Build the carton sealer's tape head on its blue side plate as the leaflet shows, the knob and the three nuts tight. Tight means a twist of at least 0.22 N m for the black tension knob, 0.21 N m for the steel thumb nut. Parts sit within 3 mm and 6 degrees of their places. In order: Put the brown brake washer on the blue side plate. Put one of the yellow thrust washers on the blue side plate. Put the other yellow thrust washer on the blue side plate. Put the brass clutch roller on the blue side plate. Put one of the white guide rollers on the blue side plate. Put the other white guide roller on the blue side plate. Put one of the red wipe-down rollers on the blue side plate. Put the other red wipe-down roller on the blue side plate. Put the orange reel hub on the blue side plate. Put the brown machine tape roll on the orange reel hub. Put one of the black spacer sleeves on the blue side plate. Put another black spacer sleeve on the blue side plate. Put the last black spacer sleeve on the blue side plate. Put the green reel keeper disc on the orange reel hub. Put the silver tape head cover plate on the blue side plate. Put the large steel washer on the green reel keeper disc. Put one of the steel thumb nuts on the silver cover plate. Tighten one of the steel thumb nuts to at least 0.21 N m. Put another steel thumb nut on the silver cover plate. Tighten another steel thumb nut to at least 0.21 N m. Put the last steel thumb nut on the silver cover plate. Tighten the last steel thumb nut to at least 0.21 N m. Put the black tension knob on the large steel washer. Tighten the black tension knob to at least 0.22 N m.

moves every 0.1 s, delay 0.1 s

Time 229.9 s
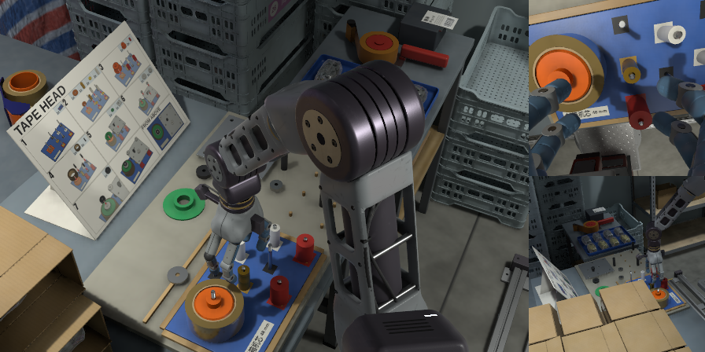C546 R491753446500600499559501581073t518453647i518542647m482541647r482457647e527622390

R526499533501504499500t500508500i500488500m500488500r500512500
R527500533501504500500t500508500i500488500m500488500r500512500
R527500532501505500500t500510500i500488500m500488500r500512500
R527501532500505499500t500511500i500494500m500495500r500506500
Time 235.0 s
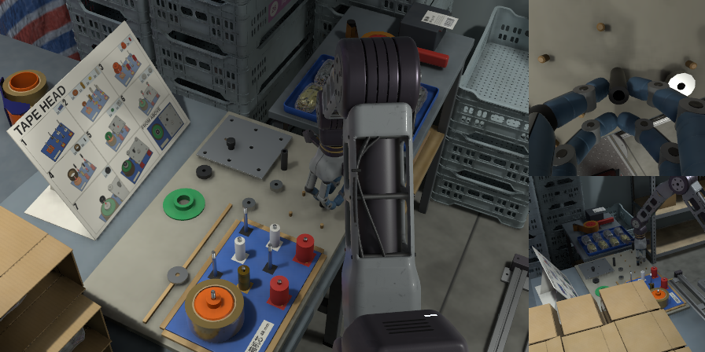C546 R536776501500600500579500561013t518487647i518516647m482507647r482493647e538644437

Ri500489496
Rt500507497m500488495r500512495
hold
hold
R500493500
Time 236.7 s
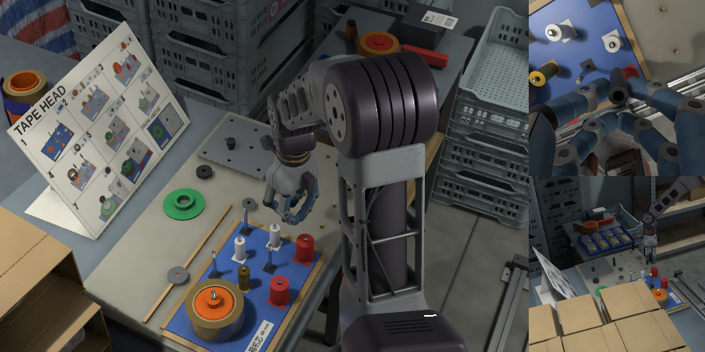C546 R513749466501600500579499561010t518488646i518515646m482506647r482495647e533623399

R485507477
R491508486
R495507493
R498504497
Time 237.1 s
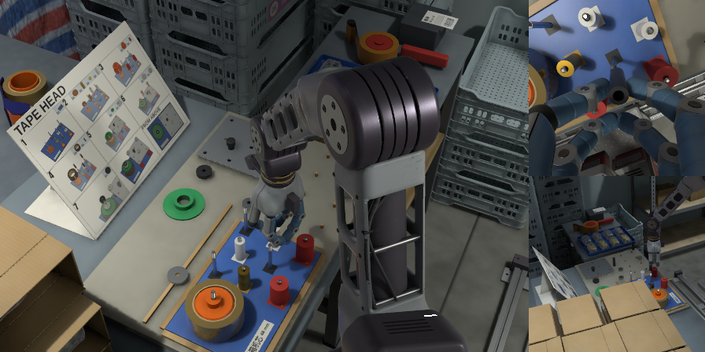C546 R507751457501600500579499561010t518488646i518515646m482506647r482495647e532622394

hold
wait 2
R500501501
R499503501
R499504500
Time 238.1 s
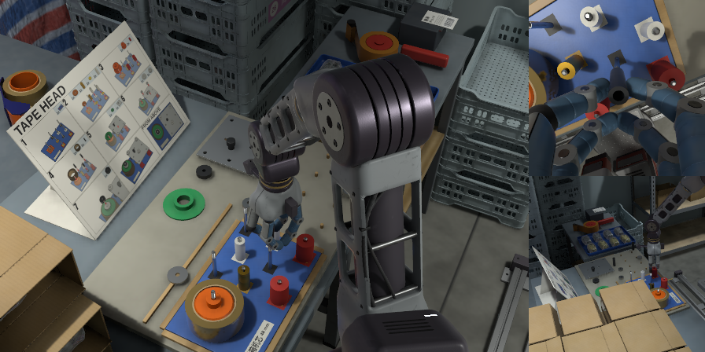C546 R506754457500600500579500561010t518488646i518515646m482506647r482495647e531623396

R500504500
R500504500
R500504500
R500505500
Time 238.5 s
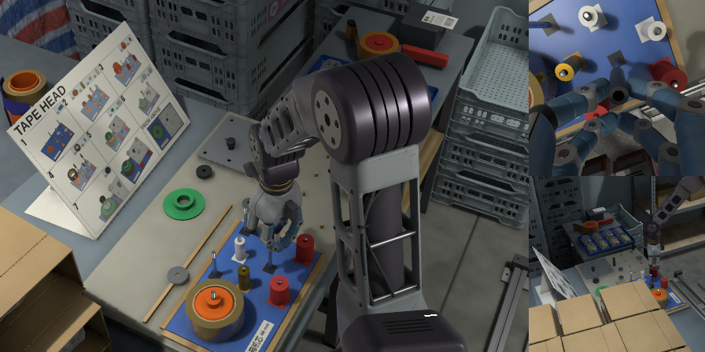C546 R506755457500600500579500561010t518488646i518515646m482506647r482495647e530623397

R500505500
R500504500
R500504500
R500504500
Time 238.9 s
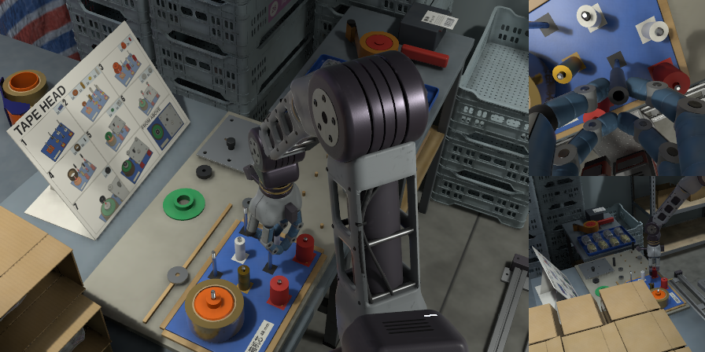C546 R506757457500600500579500561010t518488646i518515646m482506647r482495647e530624398

R500504500
R500504500
R500505500
hold
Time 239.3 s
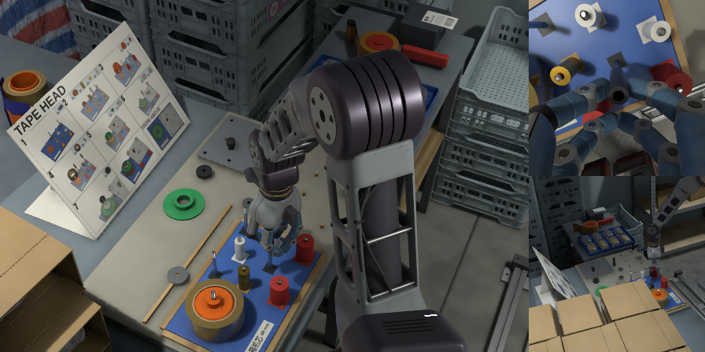C546 R506759457500600500579500561010t518488646i518515646m482506647r482495647e529624400

hold
R500500500
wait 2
R500505500
R500510500
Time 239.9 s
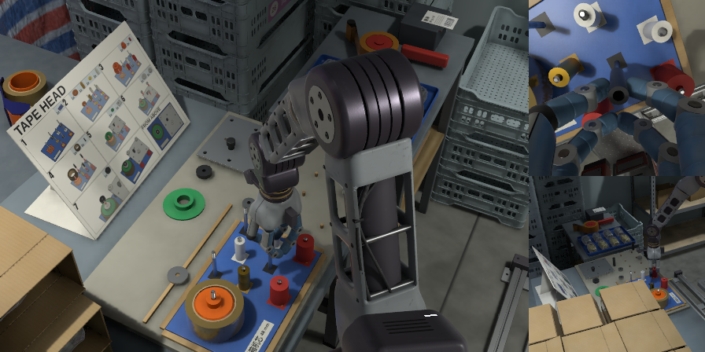C546 R506760457500600500579500561010t518488646i518515646m482506647r482495647e529624400

R500516500
R500519500
R500520500
R500518500
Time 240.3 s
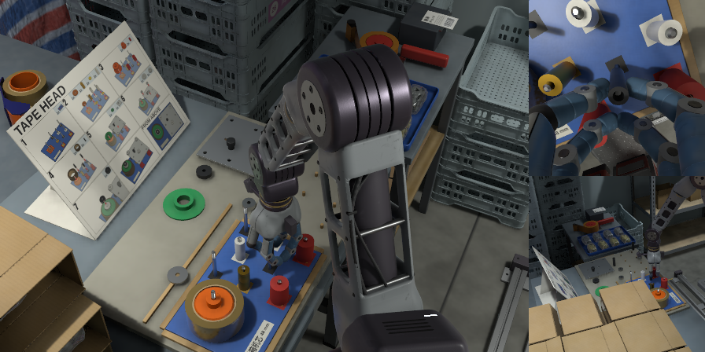C546 R506767457500600500579500561010t518488646i518515646m482506647r482495647e527626405

R501515500
R500512500
R500508500
R500506500
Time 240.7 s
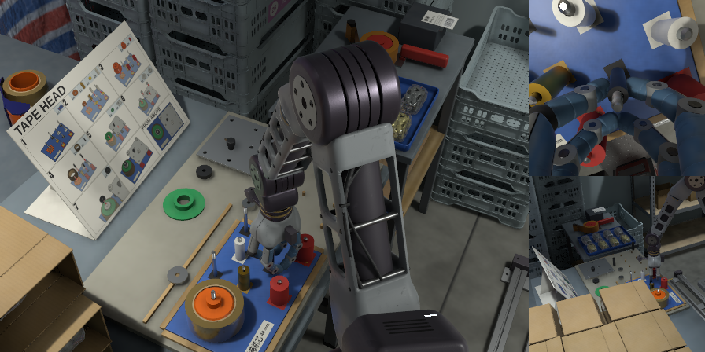C546 R507772456500600500579500561010t518488646i518515646m482506647r482495647e525629410

hold
hold
hold
Rt500503499i500495498m500494497r500506497
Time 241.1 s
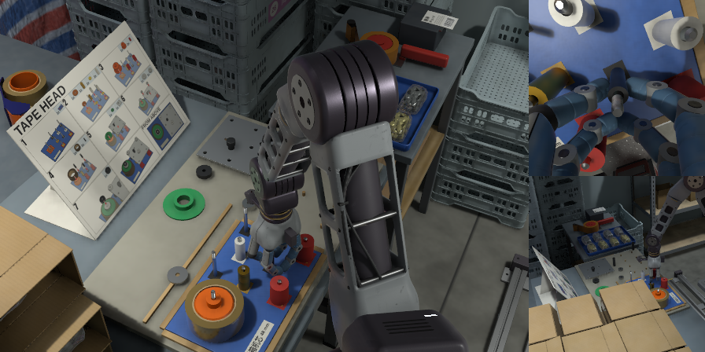C546 R507774456500600500579500561010t518488646i518515646m482506647r482495647e524630412

Rt500500499i500499500m500499500r500501500
Rt500499500i500501500m500501500r500499500
hold
Rt500499500i500501500m500501500r500499500
Rt500499500i500501500
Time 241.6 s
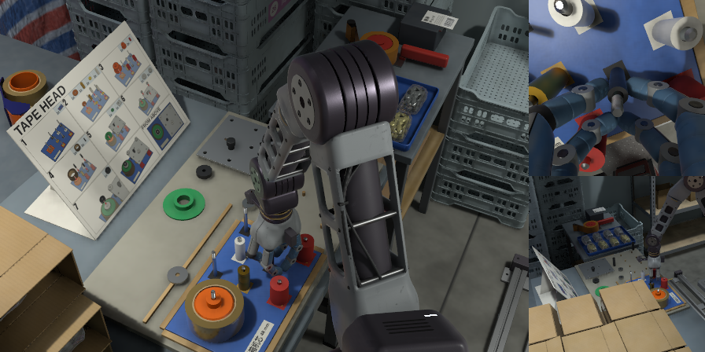C546 R507774456500600500579500561014t518486646i518516646m482508647r482493648e524630412

Rt500495500i500505500m500505500r500495500
Rt500492500i500508500m500511499r500489499
Rm500512499r500487499
Rt500497500i500504500
Ri500501500
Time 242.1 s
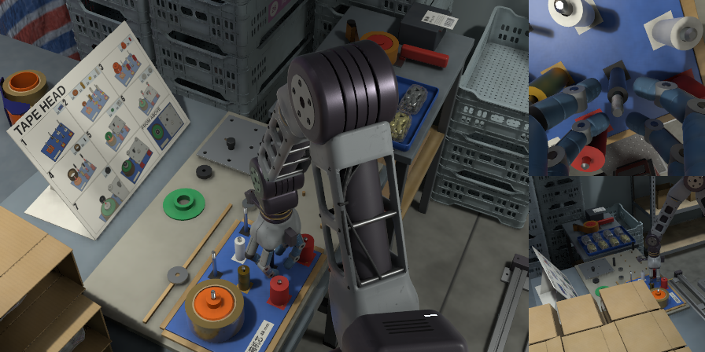C546 R507774456500600500579500561029t518479646i518523647m482517646r482483647e524630412

Rt500501500i500498500r500498500
R500499500
Ri500497500
hold
R500499500
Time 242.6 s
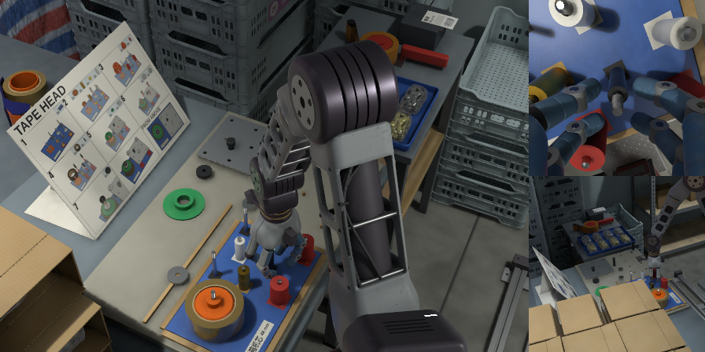C546 R507774456500600500579500561026t518479646i518521647m482521646r482479647e524629411

R500497500
R500493500
R500485500
R500475500
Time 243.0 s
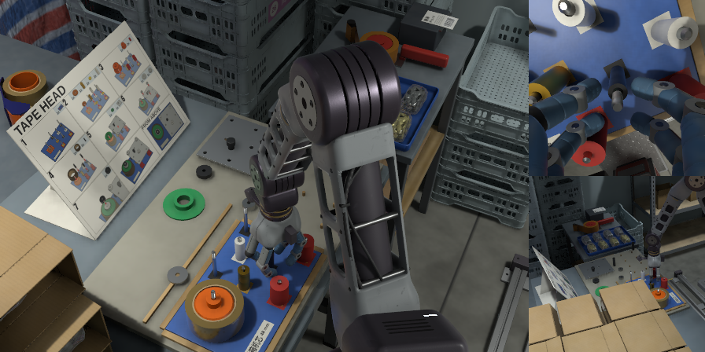C546 R507772456500600500579500561025t518479647i518521646m482521646r482479647e525629410

R501468509
R503467524
R505475541
R506486554
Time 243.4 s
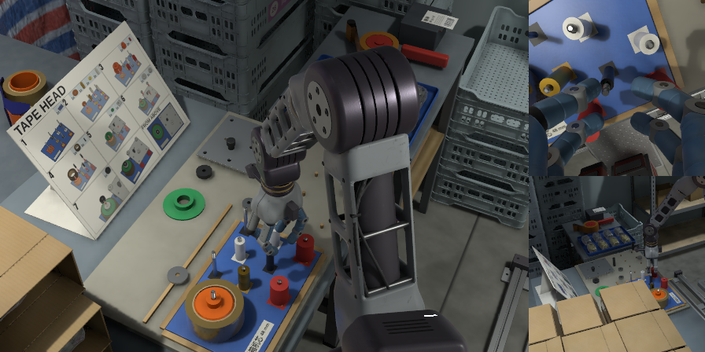C546 R507759463500600500579500561025t518479647i518520646m482521646r482479647e529625403

R507494561
R507498563
R507500563
R508502563
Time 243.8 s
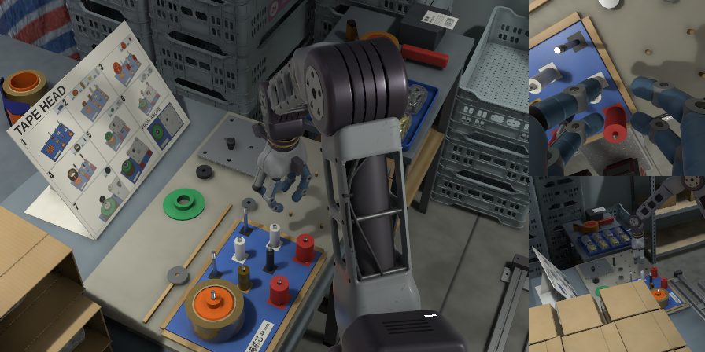C546 R510756488500600499579500561025t518479647i518520646m482521646r482479647e529631416

R508504563
R507507562
R507509558
R506510551
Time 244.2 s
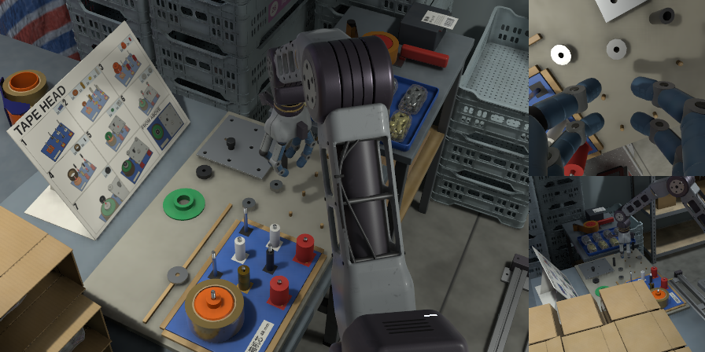C546 R513758514500600499579500561025t518479647i518520646m482521646r482479647e528642434

R505512540
R503513529
R502512518
R501510509
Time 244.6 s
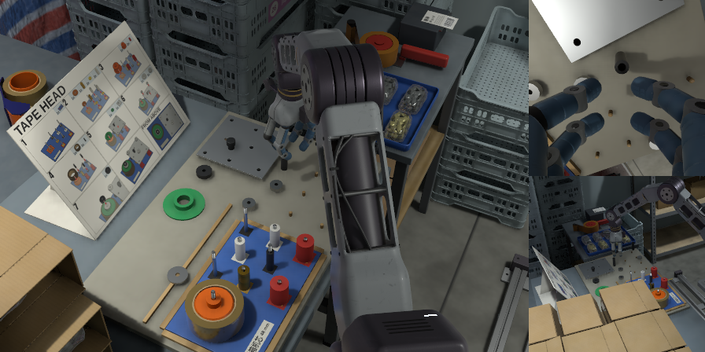C546 R515763529500600499579500561025t518479646i518520646m482521646r482479647e528654447

R501507503
hold
hold
hold
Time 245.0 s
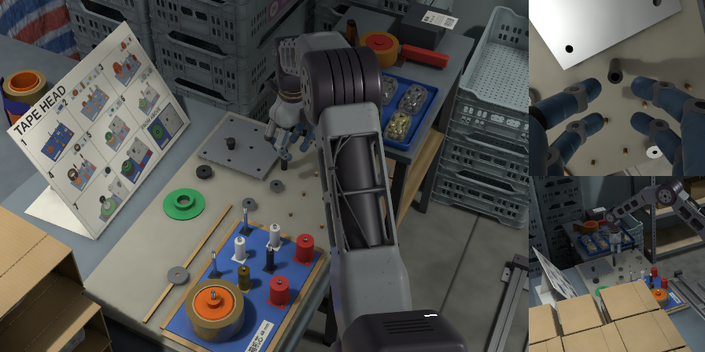C546 R515766530500600500579500561025t518479647i518520646m482521646r482479647e528657449

R499505500
R498511500
R498517500
R500518500
R500517500
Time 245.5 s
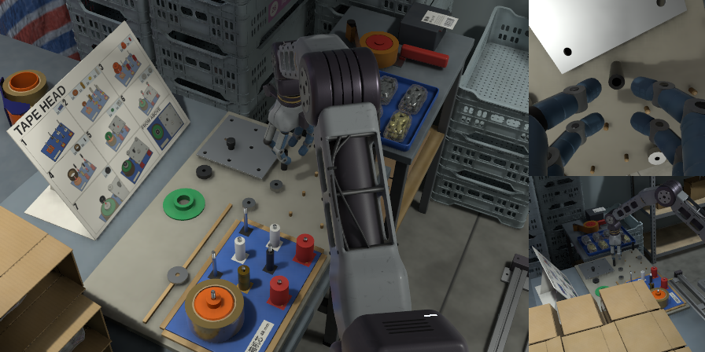C546 R515770530500600500579500561025t518479646i518520646m482521646r482479647e528658450

R500514500
R500509500
R500506500
R500503500
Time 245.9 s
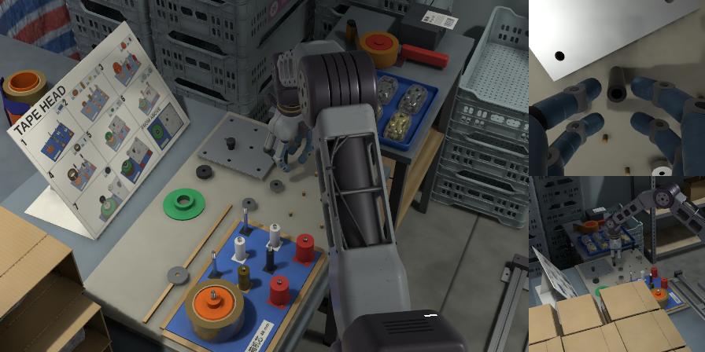C546 R515775530500600500579500561025t518479647i518520646m482521646r482479647e528661452

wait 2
Rt500502500i500499500m500499500r500502500
Rt500505500i500495500m500495500r500505500
Rr500505500
Rt500505500i500495500m500495500r500505500
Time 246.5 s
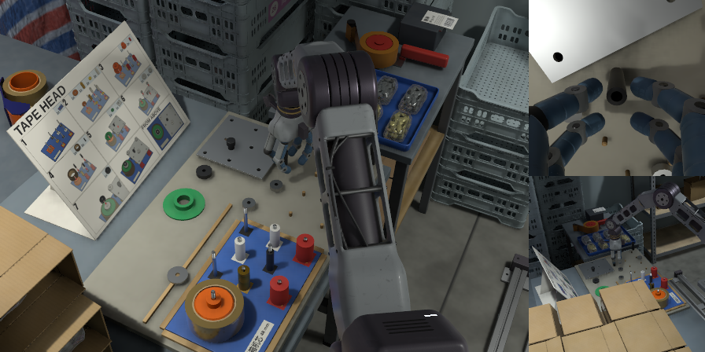C546 R515776530500600500579500561022t518481646i518519646m482520646r482481647e528661452

Rt500505500i500495500m500495500r500505500
Rt500505500i500495500m500495500r500505500
Rt501500500i500498500m500495500r500505500
Rt500499500i500500499m500495500r500506500
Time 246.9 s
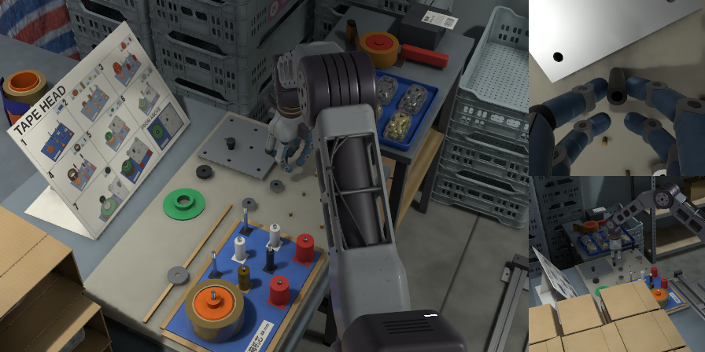C546 R515776530500600500579500561013t518486647i518515647m482514647r482486647e528661452

Rm500495500r500506500
Rm500495500r500506500
Rm500495500
Rt500504499i500496499m500496499r500504498
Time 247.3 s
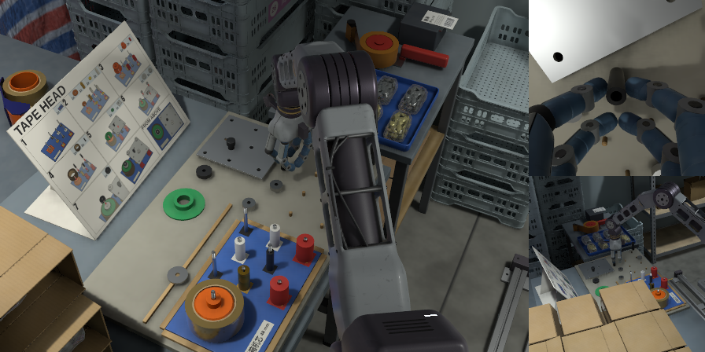C546 R515776530500600500579500561014t518485647i518515646m482508647r482493647e528661452

Rt500508497i500490497m500492496r500509495
Rt500509497i500489497m500490495r500511495
Rr500510495
Ri500490496
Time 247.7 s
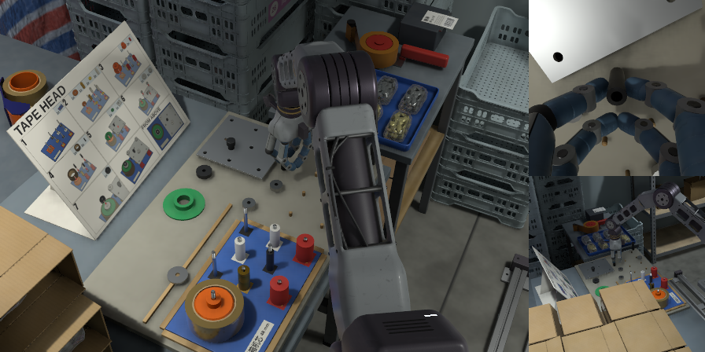C546 R515776530500600500579500561011t518487647i518514646m482506646r482495646e528661452

hold
hold
R500494500
R500486499500498500500
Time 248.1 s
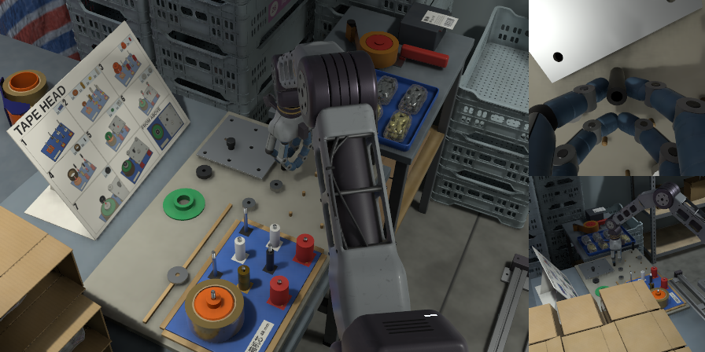C546 R515776530500600500579500561010t518487647i518514646m482506646r482495646e528661452

R498474496500492500500
R495466490500485500500
R488461476500474500500
R481462463500464500500
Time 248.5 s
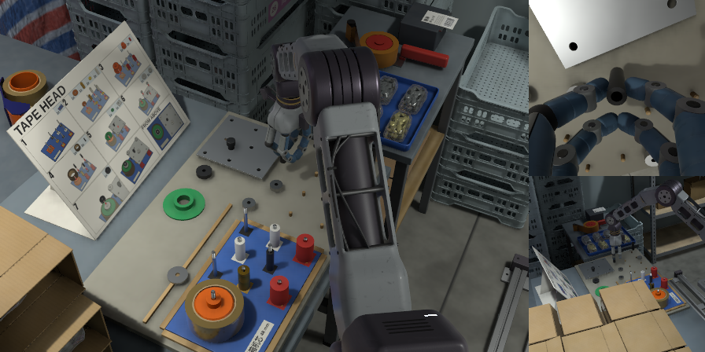C546 R514767528500600500572500570010t518487647i518514646m482506646r482495646e528656448

R475468453500460500500
R474476449500459500500
R472482446499459500500
R472486445499459499500
